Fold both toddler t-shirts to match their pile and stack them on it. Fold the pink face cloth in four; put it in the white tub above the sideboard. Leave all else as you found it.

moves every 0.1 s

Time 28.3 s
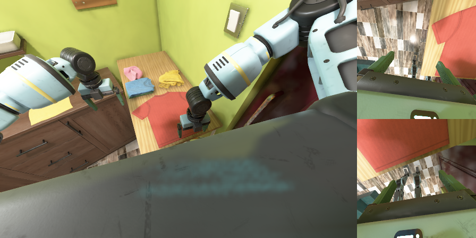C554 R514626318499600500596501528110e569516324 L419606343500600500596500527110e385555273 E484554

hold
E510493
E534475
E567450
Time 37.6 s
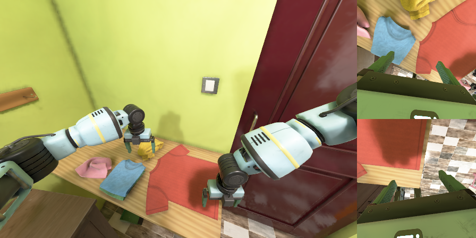C531 R538635306499600501600501500110e594526298 L454615357501600500600499499110e402564298 E500531

B508532461
B508531462
B508529464
B507528466
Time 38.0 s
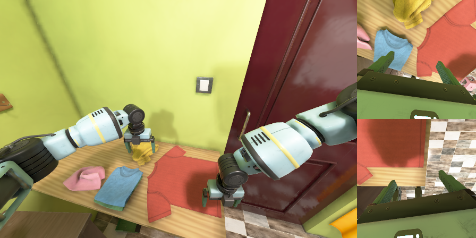C531 R538635306499600501600501500110e593526298 L454615357500600500600500499110e402564298 E500531

B506527468
B506525470
B506523471
B505521474
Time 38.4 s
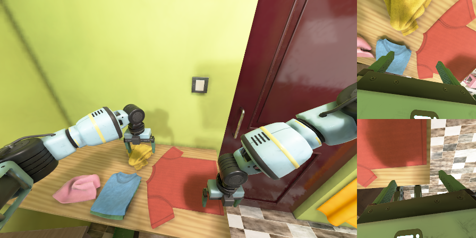C531 R538635306500600501600500500110e594525297 L454615357501600500600499500110e402564298 E500531

B505520476
B504518479
B504515482
B503513484
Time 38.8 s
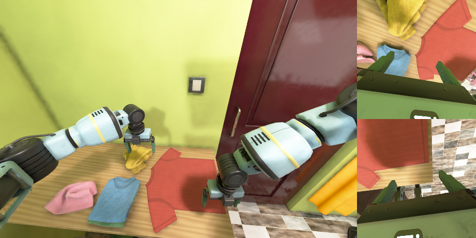C531 R538635306500600501600500500110e594526297 L454615357501600500600499499110e402564299 E500531

B503511486
B502509488
B501507491
B501505494
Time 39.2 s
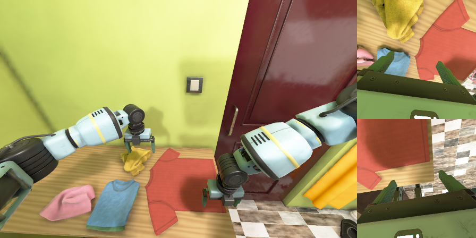C531 R538635306500600501600500500110e593525297 L454615357501600500600499500110e402564299 E500531

B501503497
hold
hold
hold
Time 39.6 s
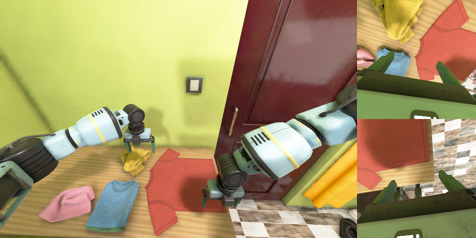C531 R538635306499600501600501500110e593526297 L453615357501600500600499499110e401564299 E500531

hold
hold
hold
R500499500 L500498500
R500498500e502500502 Le497502503
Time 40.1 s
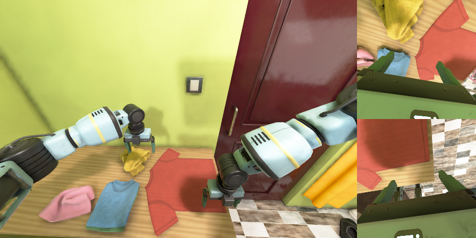C531 R538635306500600501600500500110e593525296 L454615357501600500600499499110e401564299 E500531

Re504502504 L500498500e494506506
R500500500500500500500e506505506 L500500500500500500500e492510508
Re508504505 Le492510509
Re508506505 Le492513510
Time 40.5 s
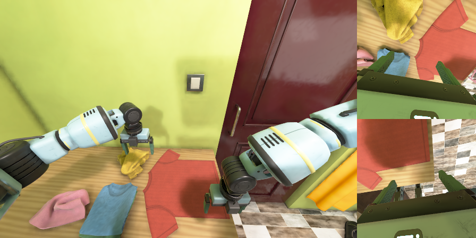C531 R538629298499600501600501500110e595522291 L454609349501600500600499499110e399562294 E500531

Re509509504 Le493515511
Re510510502 Le494516511
Re510510500 Le495516510
R499500500e509512499 L500499500e497517509
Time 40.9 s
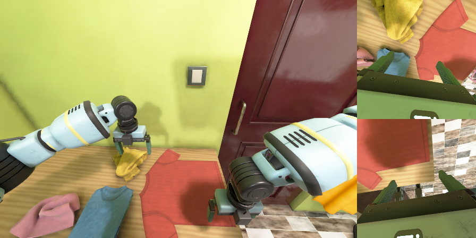C531 R538619289499600501600501500110e599515282 L453599339501600501600499499110e396559289 E500531

Re508512498 L500499500e498515509
R500500500e507511497 L500500500e499514508
Re507511497 L500501500e500513506
R500501500e506510497 Le500510505
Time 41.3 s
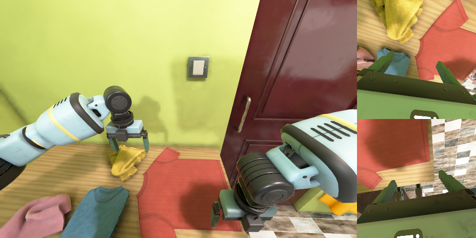C531 R538609283499600501600501500110e603511276 L453589334501600501600499499110e395556287 E500531

Re504508498 L500502500e501508504
Le501507503
hold
hold
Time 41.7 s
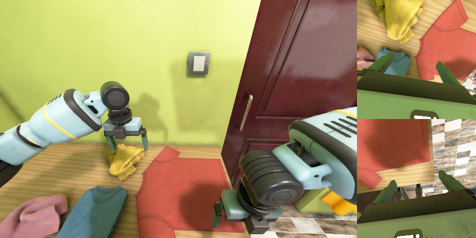C531 R538606282500600501600500500110e604510273 L453586332501600501600499499110e395555287 E500531

hold
E500508
E500532
E500562
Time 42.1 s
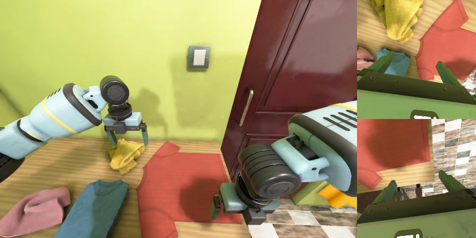C533 R538605282500600501600500500110e604509274 L453586332501600501600499499110e395555287 E500533

E500585
E500587
E500566
hold
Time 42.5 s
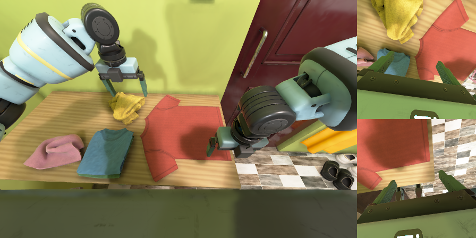C554 R538597286500600501600500500110e604501277 L453577336501600500600499499110e395546291 E500554

hold
hold
hold
hold
hold
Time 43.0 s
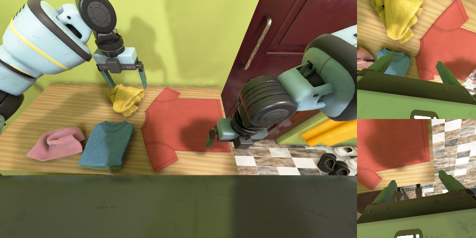C556 R538597286500600501600500500110e604501278 L453577337501600500600499499110e395546291 E500556

R500501500500499500460 L501500499500500500460
R501501501500496500460e507509501 L504500494500504500460e498495500
R503500501500492500460e512516501 L508501488500508500460e496490499
R505500502500490500460e515519501 L510501484500510500460e496488499
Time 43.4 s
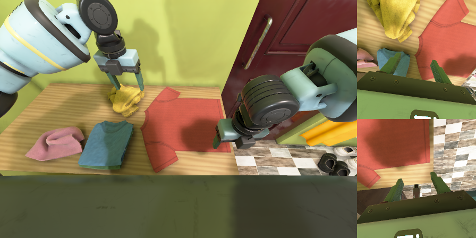C556 R539596286500600501600500506071e607504278 L455577334500600500600500493078e394543291 E500556

R505500502500489500474e514519501 L511500483500511500466e496487498
R505502502499487500500e513519501 L511502481499513500500e497488499
R505502503500486500500e511518500 L511503480499514500500e498489499
R505502503500486500500e509513499 L512504479500515500500e498494499
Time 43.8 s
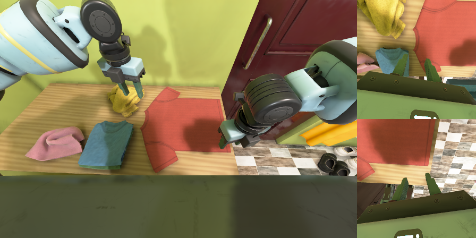C556 R541597287499600500596500527045e612512278 L461577325500600500596500472044e393538290 E500556

R505501502500485500500 L513504478500515500500
R505502502500483500500 L513506477499516500500
R505503503500483500500 L513507477499517500500
R505504503500483500500 L513509477500518500500
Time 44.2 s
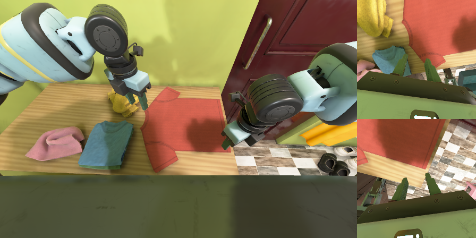C556 R543598289499600500586500550045e615514277 L466580314500600500586500449044e394539290 E500556

R504504502500482500500 L513510476500518500500
R504504502500481500500 L513511476500518500500
R504504502500481499500e501502500 L513512476499518500500
R504505502500481499500e501501500 L512513477499519500500
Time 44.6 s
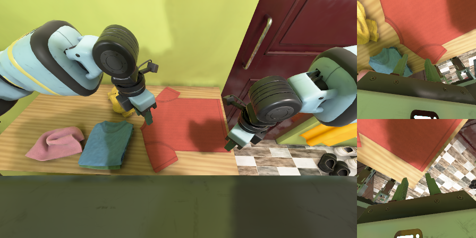C556 R545599289500600500569500573045e616516276 L472585304500600500569500428044e396541292 E500556

R504506502500481500500e502502499 L511514477500519500500
R503507502500481500500 L510515477500519500500
R503507501500481500500 L510516478500519500500
R502507501500481500500 L510517479499519500500e507507503
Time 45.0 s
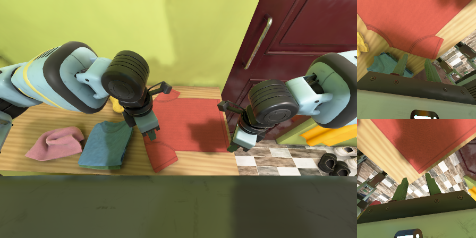C556 R547602290500600500545500589045e617518276 L476592294500600500545500411044e399545293 E500556

R502507501500482500500 L509517480499518500500
R501508501500482500500 L508518480500518500500
R501508501500483500500 L507518481500517500500
R501508500500485500500 L506518482500517500500
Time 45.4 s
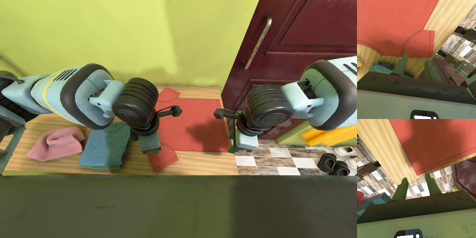C556 R547606291500600500520500598045e617520277 L479600286499600500520500402044e403550295 E500556

R501509500500488500500 L506517483500516500500
R500512500500491500500 L505519485500513500500
R500515500500494500500 L504520487500509500500
R500518500500496500500 L504524488499507500500
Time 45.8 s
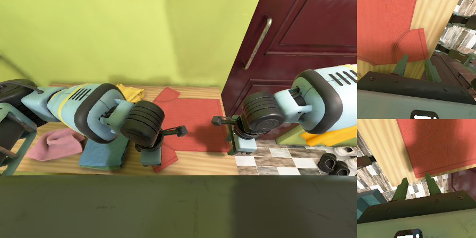C556 R547612291500600500508500600045e617523279 L482608280499600500503500400044e406555295 E500556

R500518500500497500500e500518505 L503526489500505500500e503509500
R500518500500497500500e501519504 L502526490500504500500e503515498
R500516500500497500500 L502523492500504500500e503517498
R500509500 L501515495
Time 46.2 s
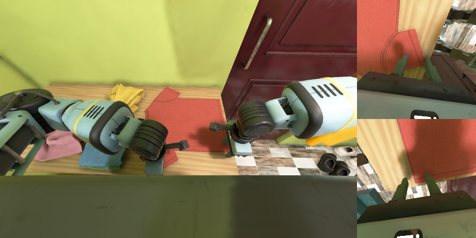C556 R547619290501600500504500600045e616530280 L482619276499600500496500400044e408561294 E500556

R500502500
hold
hold
R500502500 L500502500
R500504500 L500504500
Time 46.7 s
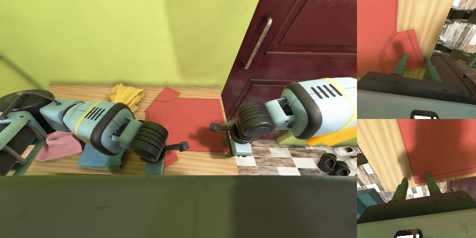C556 R547619291500600500504500600045e616530281 L482619276499600500496500400044e408562294 E500556

R500505500 L500505500
R500504500 L500504500
R500503500
L500501500
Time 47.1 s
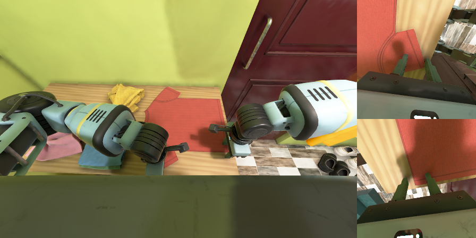C556 R547621291500600500504500600045e616531281 L482621275499600500496500400044e408563294 E500556

hold
hold
R500501500 L500501500
R500502500 L500502500
hold
hold
R500502500 L500503500
R500503500 L500504500
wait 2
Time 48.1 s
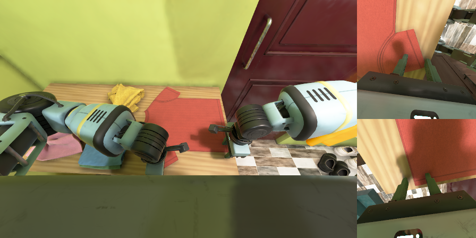C556 R547621291501600501504499600045e616532281 L483621276499600500496500400044e408563294 E500556

R500503500499500500489 L500504500500500500490
hold
hold
L500504500500500500497
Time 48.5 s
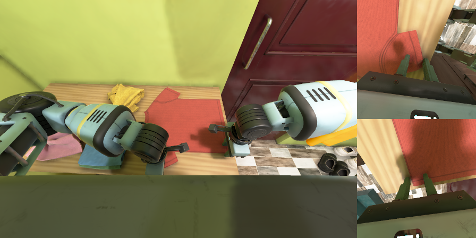C556 R547621291501600501504499600034e616532281 L483621276499600500496500400032e408563294 E500556

hold
hold
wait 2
R500503498499500500489 L500504501499500500490
hold
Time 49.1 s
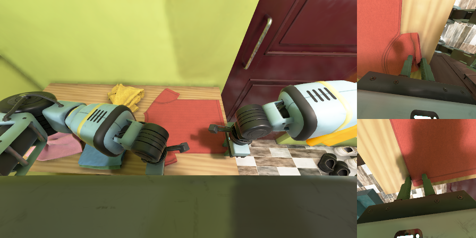C556 R547621291500600501504499600024e616532281 L483621276499600500496500400022e408563294 E500556

L499504500
R500503499499500500497
hold
L499504500500500500500
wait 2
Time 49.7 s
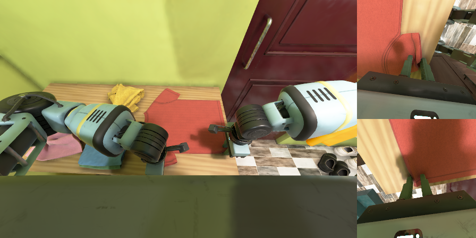C556 R547621291500600501504499600021e616532281 L483621276500600500496500400022e408563294 E500556

hold
R500503499499500500490 L499504500500500500490
hold
hold
L500504500499500500497
